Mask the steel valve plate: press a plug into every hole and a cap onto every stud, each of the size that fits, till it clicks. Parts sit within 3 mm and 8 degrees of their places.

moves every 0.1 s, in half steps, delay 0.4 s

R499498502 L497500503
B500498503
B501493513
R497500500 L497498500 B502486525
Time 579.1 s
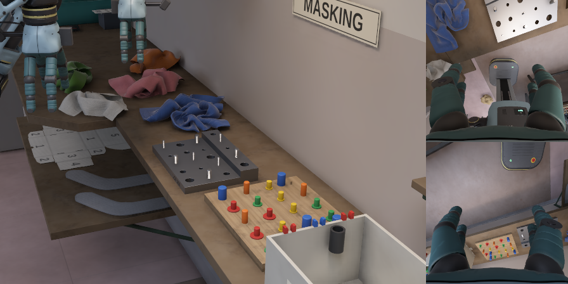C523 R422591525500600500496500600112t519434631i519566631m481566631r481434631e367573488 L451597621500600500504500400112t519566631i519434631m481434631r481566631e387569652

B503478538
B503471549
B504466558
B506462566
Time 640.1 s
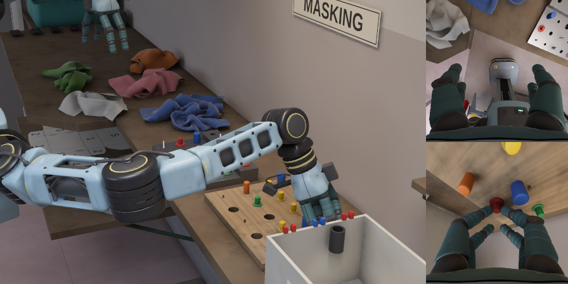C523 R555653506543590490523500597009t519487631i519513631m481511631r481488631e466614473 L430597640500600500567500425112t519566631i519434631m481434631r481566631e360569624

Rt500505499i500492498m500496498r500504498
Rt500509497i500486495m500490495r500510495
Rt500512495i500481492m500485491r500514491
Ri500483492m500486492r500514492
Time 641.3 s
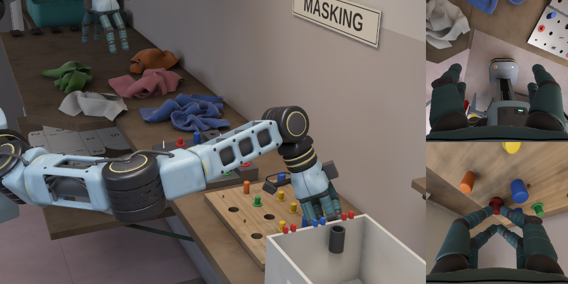C523 R555649506543590490523500597006t519488630i519511631m481505630r481494630e467613473 L430597640500600500567500425112t519566631i519434631m481434631r481566631e360569624

R436476614500460500500
R432490618500456500500
R430498620500456500500
R430498620502456501500e506482521
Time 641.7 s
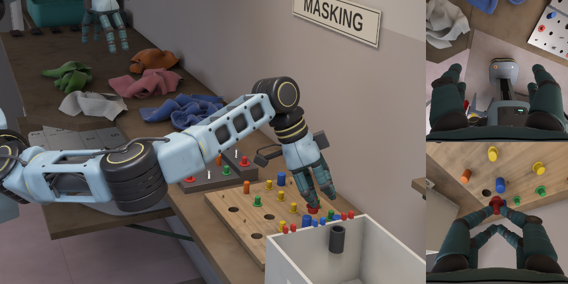C523 R549638518544590496510500600006t519488630i519511631m481505630r481494630e466608475 L429597640500600500567500425112t519566631i519434631m481434631r481566631e360569624

R430500620502456501500
R430500620502456501500
R429500621502456501500
R429500621502456501500
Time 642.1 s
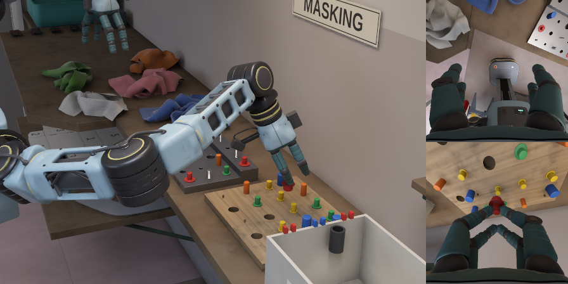C523 R538637537544590506486501599006t519488630i519511631m481505630r481494630e467607477 L430597640500600500567500425112t519566631i519434631m481434631r481566631e360569624

R429500621502456501500
R428500620502456501500e511474555
R429500621502456501500
R429500618502456501500
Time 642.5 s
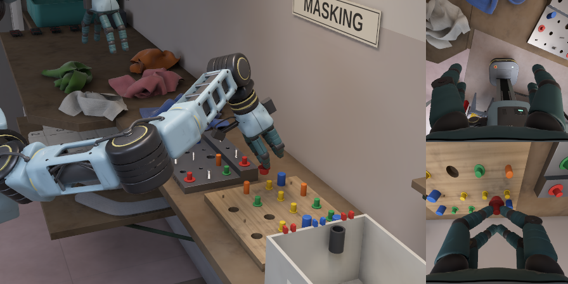C523 R527637557541590516462501592006t519488630i519511631m481505630r481494630e469604483 L430597640500600500567500425112t519566631i519434631m481434631r481566631e360569624

R428500620502456501500
R429504618502456501500
R429512618503456500500
R435530608501460498500
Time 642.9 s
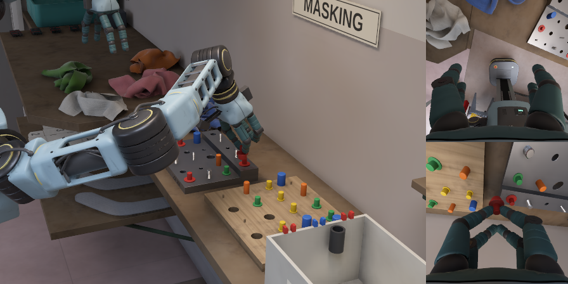C523 R517637575536590524443501582006t519488630i519511631m481505630r481494630e470600489 L430597640500600500567500425112t519566631i519434631m481434631r481566631e360569624

R447550589503466500500e506506561
R462562562502476501500
R477558536
R488544516
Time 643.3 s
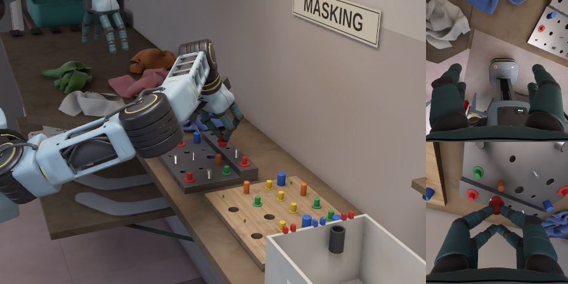C523 R505638596528590533423501564006t519488630i519511631m481505630r481494630e472598504 L430597640500600500567500425112t519566631i519434631m481434631r481566631e360569624

hold
hold
hold
hold
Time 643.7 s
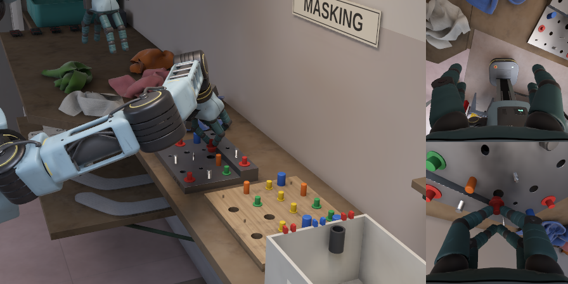C523 R500648604524590536417500556006t519488630i519511631m481505630r481494630e472600509 L430597641500600500567500425112t519566631i519434631m481434631r481566631e360569624

hold
R497504497t500516493i500473485m500478487r500523487
R496508499t500524486i500463473m500468475r500533475
R496512499t500525486i500462473m500467475r500533474
R497512500
R498514499
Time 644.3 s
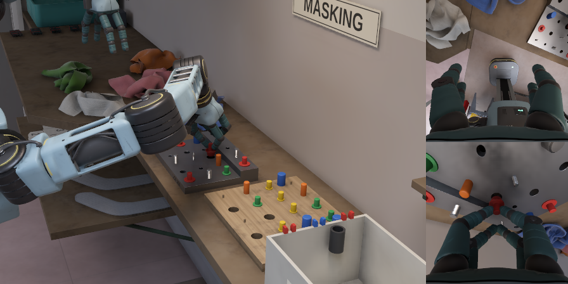C523 R500649605524590537417500555006t519488630i519511631m481505630r481494630e473600509 L429597640500600500567500425112t519566631i519434631m481434631r481566631e360569624

R500518500
R500530500
R500540503
R499536502
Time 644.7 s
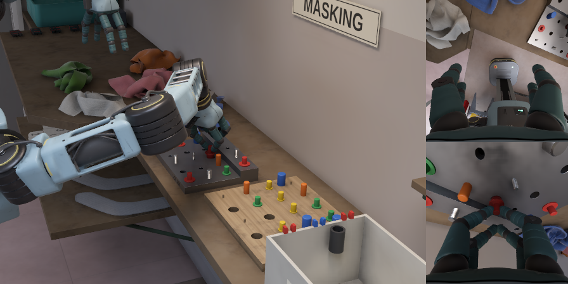C523 R499651605524590536417500556005t519489630i519510631m481505630r481496630e473601509 L430597640500600500567500425112t519566631i519434631m481434631r481566631e360569624

R500532500
R500516500
R498498499
R498494499
